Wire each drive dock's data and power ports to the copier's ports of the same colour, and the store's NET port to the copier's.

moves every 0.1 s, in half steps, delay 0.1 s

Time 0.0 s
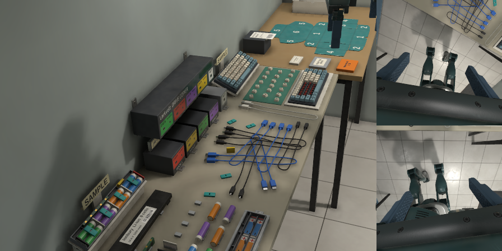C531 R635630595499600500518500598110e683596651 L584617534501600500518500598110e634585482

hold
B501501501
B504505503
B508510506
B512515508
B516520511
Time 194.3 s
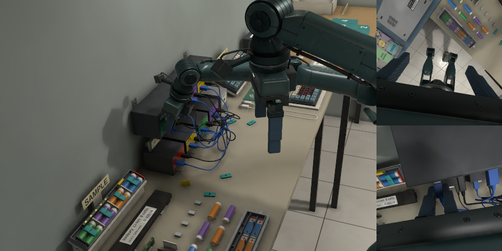C531 R470688552466593514542501591015e560650561 L526617427500600500494500600110e586585388

hold
hold
R483502509501500505500
R475502511503500507500
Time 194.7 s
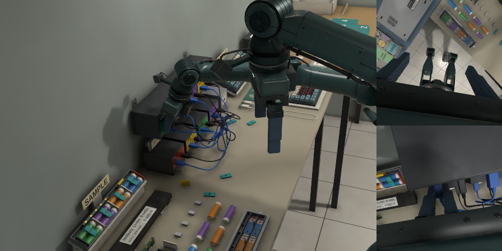C531 R469688552466593514542501591015e560650561 L526617427500600500494500600110e586585388

hold
hold
hold
R483502509500500507500
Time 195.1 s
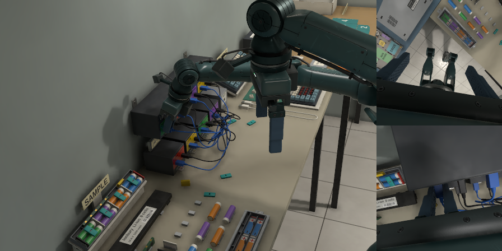C531 R469688552466593515542501591015e559650560 L526616427500600501494499600110e586585388

R490502506500500504500
R496502502
R501502498499500502500
R501502498500500500500
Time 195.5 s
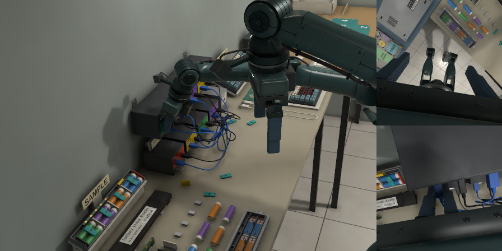C531 R469688552465593514542501591015e560650561 L525617427501600500494500600110e586585388

hold
hold
R501502498498500499510
R501502498498500499509
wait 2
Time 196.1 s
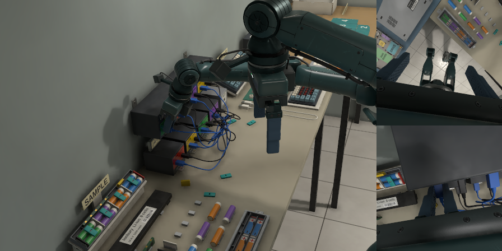C531 R469688552465593514542502591015e560651561 L525617427501600500494500600110e586585388

hold
hold
R502492501
R503482499
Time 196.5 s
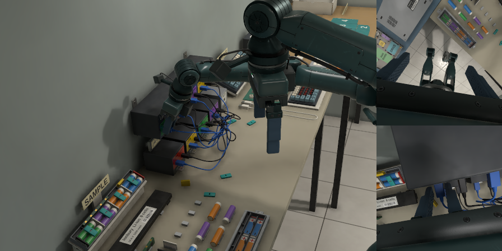C531 R469688552466593514542502591024e560651561 L525617427501600500494500600110e586585388

R503474499
R503476499
R510480492
R522490478
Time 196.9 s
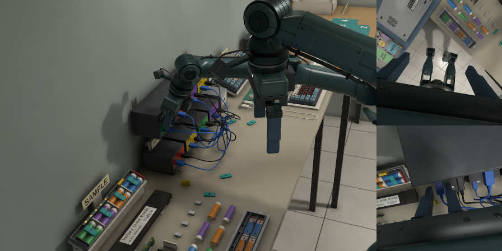C531 R470684552466593514542502591024e560649561 L525617427501600500494500600110e586585388

R539498462502498501500
R557508448503494502500
R557526439502484504500
R545556441502472508500
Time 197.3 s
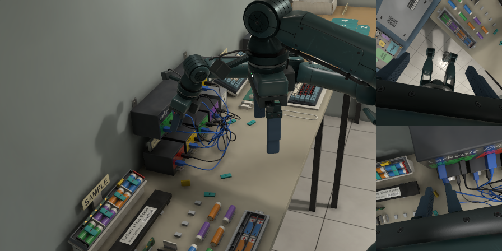C531 R477683544464592514540501592024e564650566 L525617427501600500494500600110e586585388

R527582451503466511500
R516596461502462513500
R504596474502464513500e527530521
R492592490501468510500
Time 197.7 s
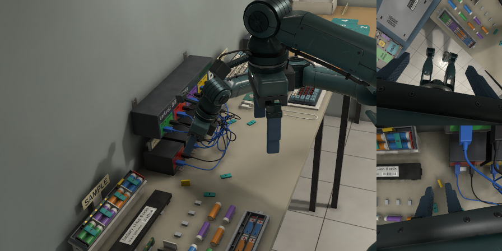C531 R484698534455589507518501598024e570658572 L525617427501600500494500600110e586585388

R487576502500478507500
R489556507
R492532505499496502500
hold
